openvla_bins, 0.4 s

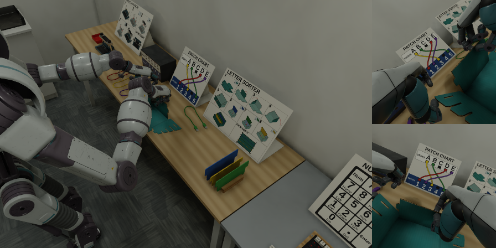R -137 -111 1487, -5 57 82, 85 -41 34, 0, tips 23 54 129, 27 73 134, 9 56 79. L -222 -221 1622, 18 66 73, -94 33 -7, 24, tips 24 -28 133, 25 -89 135, 8 -55 93. Base. Camera 1052, 0 -71 -70

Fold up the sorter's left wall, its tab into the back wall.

128 128 128 128 128 128 1 128 128 128 128 128 128 128 128 128 144 127 102 137 134 97 50 128 128 128 128 128 128 128 128 128 128 128 128
